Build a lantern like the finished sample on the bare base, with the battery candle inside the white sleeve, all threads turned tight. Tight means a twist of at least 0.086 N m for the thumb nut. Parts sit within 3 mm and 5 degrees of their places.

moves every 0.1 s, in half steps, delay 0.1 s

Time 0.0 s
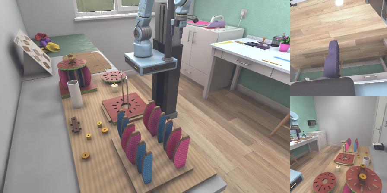C532 R552565520500600499456501590072e512476580

hold
B500502500
B500506500
B500511500
B500516500
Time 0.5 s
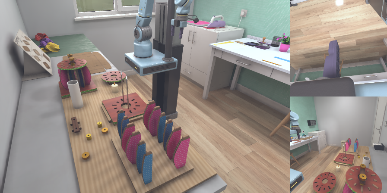C532 R553565518500600499456501590072e513476578

B500522500
B500528500
B499533500
B499537500
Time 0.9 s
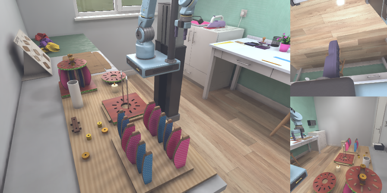C532 R558565507500600499456501590072e518476568

B500543500
B500548500
B500551500
B500554500
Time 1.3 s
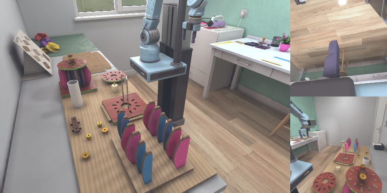C532 R567565489500600499456501590072e527476549

B499558500
B499560500
B500563500
B500566500
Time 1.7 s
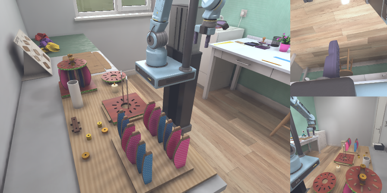C532 R579565465500600499456501590072e539476525

B499568500
B499569500
B500569500
B500571500
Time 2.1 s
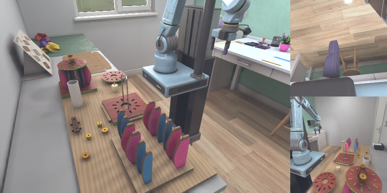C532 R592565438500600499456501590072e553476498

B499572500
B499570501
B500570501
B500567500
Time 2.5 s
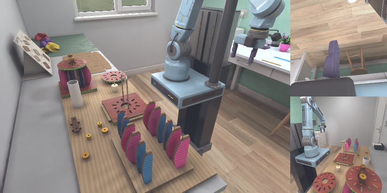C532 R607565410500600499456501590072e567476470

B499566499
B499565500
B500563500
B500560500
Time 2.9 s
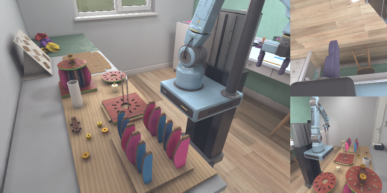C532 R620565384500600499456501590072e580476444

B500555500
B500552500
B499548500
B499544500
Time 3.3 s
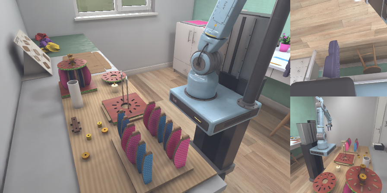C532 R630565363500600499456501590072e590476423

B500540500
B500535500
B500529500
B500524500
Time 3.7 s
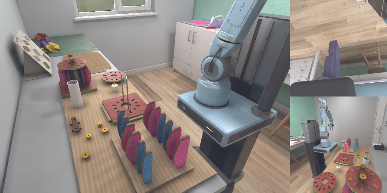C532 R637565349500600499456501590072e597476409

B500519500
B500514500
B500508500
hold
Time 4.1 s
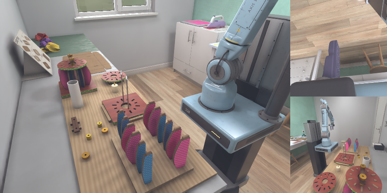C532 R640565343500600499456501590072e600476403

hold
hold
hold
hold
R500506500
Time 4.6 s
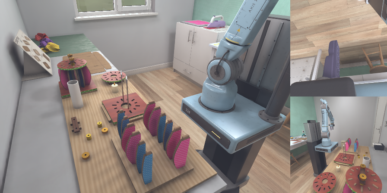C532 R640565343500600499456501590072e600476403

R500518500e500518500
R500536500e500536500
R500546500e500544498
R500550500e502542496
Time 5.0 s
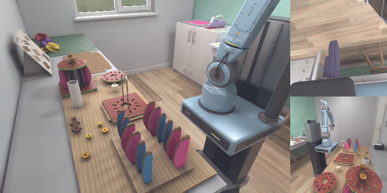C532 R640571343500600499456501590072e600482403

R500542500e502540498
R500536500e500538500
R500530500e498538504
R500516500e498528506
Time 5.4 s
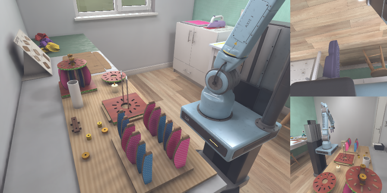C532 R640580343500600499456501590072e600491403

Re498510504
hold
hold
hold
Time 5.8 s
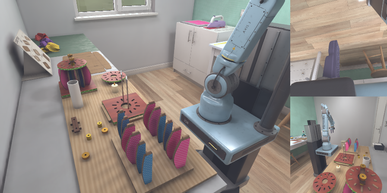C532 R640581343500600499456501590072e600492403

R490500495
R475500490502498496500
R441500478505496492500
R410500468505494490495
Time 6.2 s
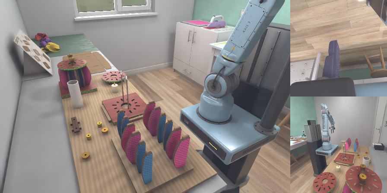C532 R636581342502600500455501589072e597492403

R390500465507494488500
R384500469507492486492
R384500473507492486500
R379500476509494487497
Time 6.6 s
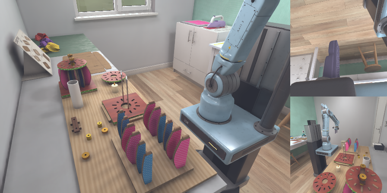C532 R612581335511599505451501587063e591492401

R379500482509492489500
R376500490507492488500
R378500498507492488500
R379500506509492489500
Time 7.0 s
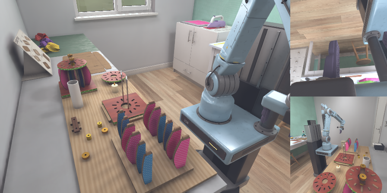C532 R584581332520597512446501584060e584493395

R377500514509492489500e470512464
R380500522509492489500
R382500531509492489500
R383500539509492489500
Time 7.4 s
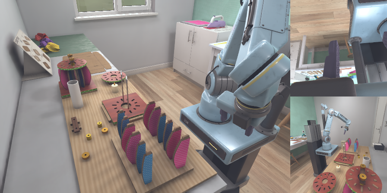C532 R557581336528594520441500581060e576496387

R389500547511492489500
R388500557511492489500
R394500563509494489500
R404498566506494492500
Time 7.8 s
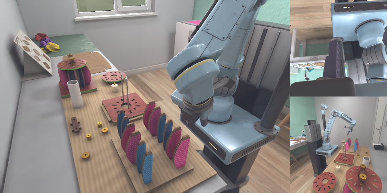C532 R532581347535589529437500577060e565499383

R412502561489494513500
R424504553470494534500
R426500565474494530500
R417500579491492511500e485496521
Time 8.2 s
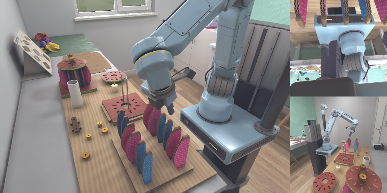C532 R514581361523595520433500574060e562496392

R414500589504492498500
R422500595508492495500
R425500603511494491500
R431498604511494489500
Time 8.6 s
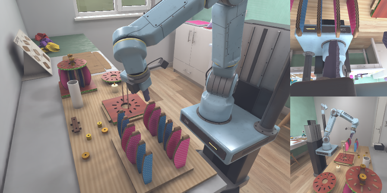C532 R495581381523594524429499570060e552499392

R435498608513492489500
R439498612517492487500
R443498613521492483500
R444498617523492479500e428540493
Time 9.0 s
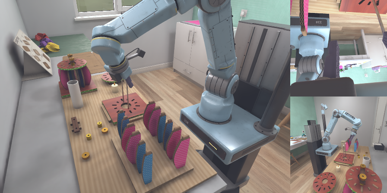C532 R481581406531588536425499566060e539505393

R448496617527492478500
R452496617534492474500
R456498619534492474500
R456500621534492476500
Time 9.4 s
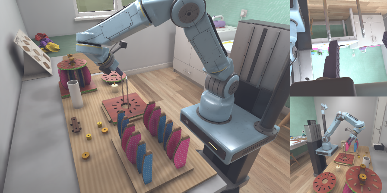C532 R471580432543571555421499562060e522516393

R456520621529492480500
R459548616523492483500
R465574604519492487500
R473590582512494493500
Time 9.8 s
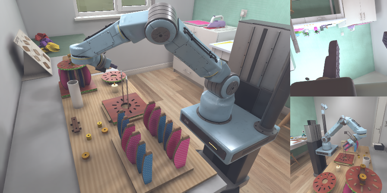C532 R461586458549551570418500558060e506531398

R483596551506496496500
R493592520502498500500
R500566500
R500540498
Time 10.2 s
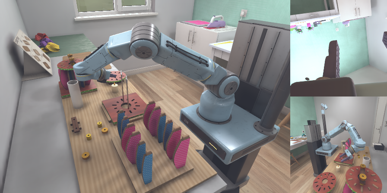C532 R458606467549547574417500556060e497542401

R500518498
hold
hold
hold
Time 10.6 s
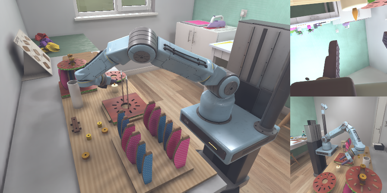C532 R458609467549547574417499556060e497543401

R502506504
R503516508
R507534516
R511546521
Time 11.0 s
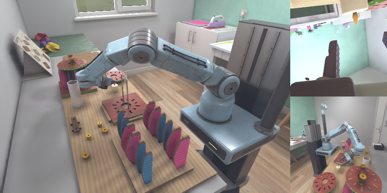C532 R459613469549547574417499555060e496545402

R513554523500498500500
R511550523
R507538516
R503522512
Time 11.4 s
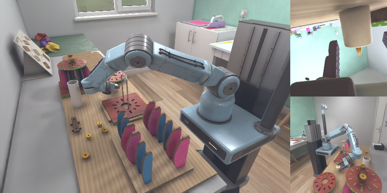C532 R461623474548547574416499555060e493550404

R497510508
R492502507500500500476
R492500505
hold
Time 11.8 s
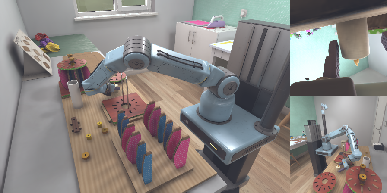C532 R460625475548547574416499555048e492551405

hold
hold
hold
R500498500500500500497
R500490500
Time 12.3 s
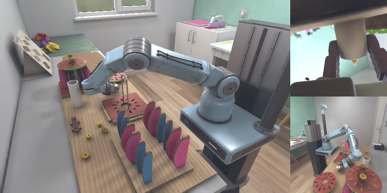C532 R460625475548547574416499555037e492551406

R500476500
R506446498500506500500
R516418499500516502500
R538402496489536511500
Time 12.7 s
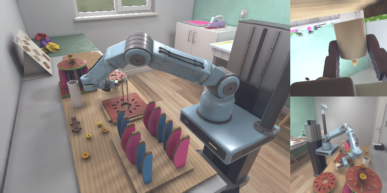C532 R462613475552547571420499559037e495545406

R557406492479554523500e542418539
R559416490468558538500e561402552
R555428483461558554500e582388559
R559428482468564558500
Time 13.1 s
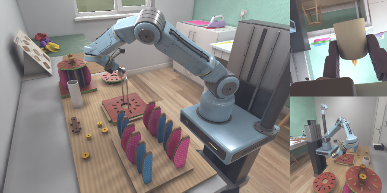C532 R474595473556576534451498587037e508523416

R562432478481572553500
R560454470489576545500
R559478460496578538500
R540494444500578526500
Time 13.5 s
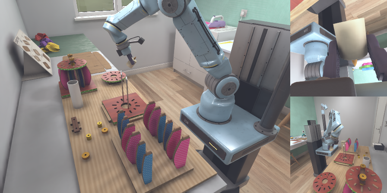C532 R487585466534594500505498600037e529505420

R516498433503578516500
R488500429500578502500
R472500430493576490500
R462500433480574475500
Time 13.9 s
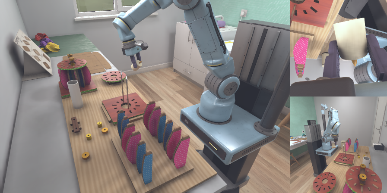C532 R487584451525595481561500579037e533503415

R462498439464566466500
R465496452450554463500
R471492458440544462500
R464492460438544470500
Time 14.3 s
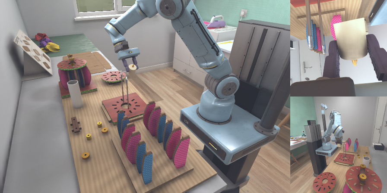C532 R479583439532573440589499546037e520512423

R457492459441552478500e461534540
R462494468459544487500
R473498482482528497500
R486500493494514500500
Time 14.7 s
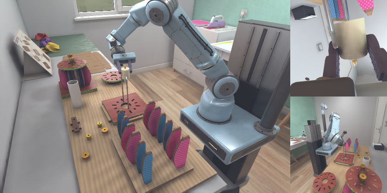C532 R472582432515549414599500517037e514517427

hold
hold
hold
R498504494
R497510490
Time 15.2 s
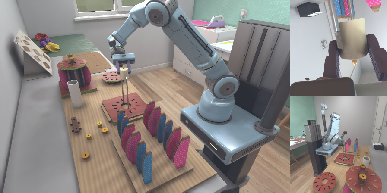C532 R471582432513548413599500515037e514517426

R499516492
R500522498
R500540502
R500562502
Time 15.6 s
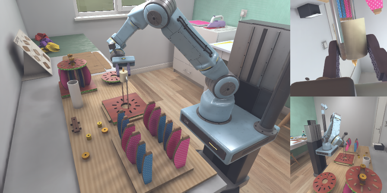C532 R471587430513548413599500515037e511520425

R500576500
R500582500
R500582500
R500580500e460554491
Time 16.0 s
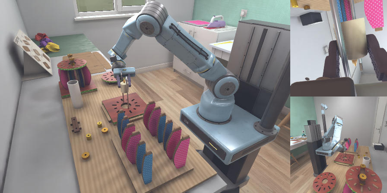C532 R471604431514547413599500515037e503530425

R500578500
R500570500
R500548502
R500526500
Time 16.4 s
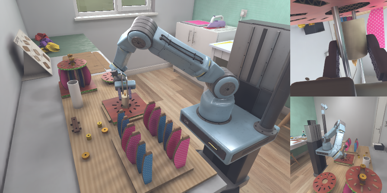C532 R471620431514547413599499515037e496541425

R500510500
hold
hold
hold
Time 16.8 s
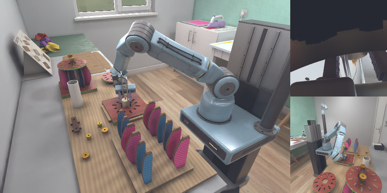C532 R471622431514548413599500515037e495542425

R500500498
R500504498
hold
R500504500500500500510
hold
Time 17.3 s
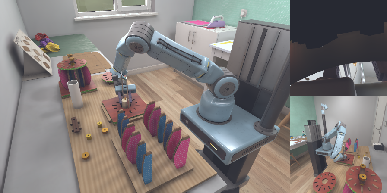C532 R471623430514548413599500515038e495542425

R500502500
hold
hold
R496498500
R494494500
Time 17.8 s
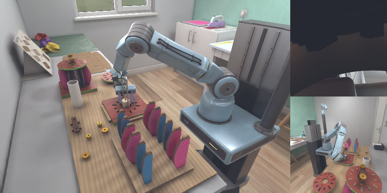C532 R471623430514548413599500515047e495542425

R496488500
R498478500
R500450500
R500424500
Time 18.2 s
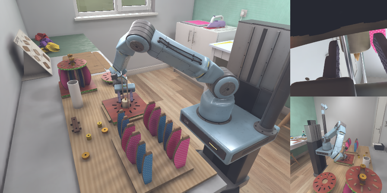C532 R470619430514548413599499515047e497538425

R500406500e540438495
R500402498500498500500
R509398491502490502500
R517402483510478503500
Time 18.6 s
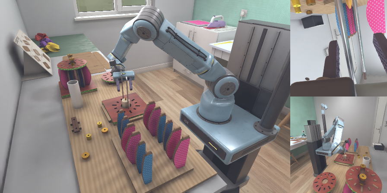C532 R470598430515548414599500517047e507524424

R526412474531464510500
R534426466553454519492
R541438461556446528500
R541448459550440529485e595444426
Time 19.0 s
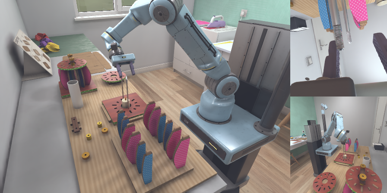C532 R477580424530572438590501544043e525508411

R541468457534436526500e584458445
R543486449523432521491
R545498449515430517500
R545500447509430515494
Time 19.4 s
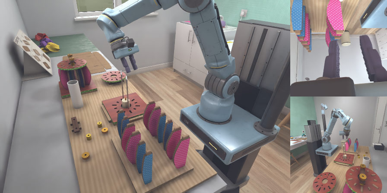C532 R486574414536590474557500582023e543500402

R544502445503430508500
R543508447502432502500
R544526445500430500500
R546546445500430500500
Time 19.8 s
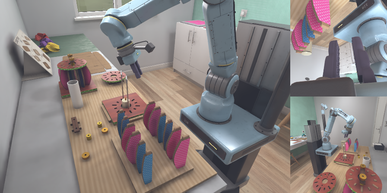C532 R496575402538592497507500600019e552497401

R539566448500434500500
R535570454500444500500
R524552469500462500500
R513528483500480500500
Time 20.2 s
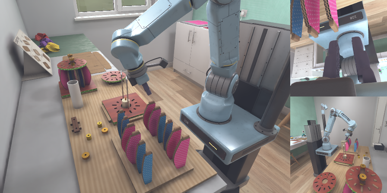C532 R504589391536592515461500592019e553498395

R504512494500492500500
hold
hold
hold
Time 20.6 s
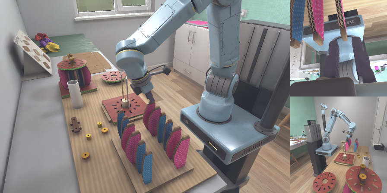C532 R505591389534592517456500590019e553498394

hold
R500508500e499504488
R500522500
R498542500
R496554502
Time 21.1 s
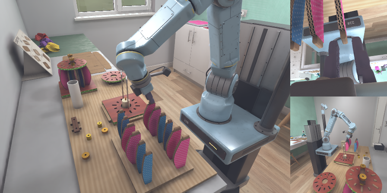C532 R505595389534592517456500590019e551500391

R498548500
R500530500500500500495
R500514504
R496504504500500502488
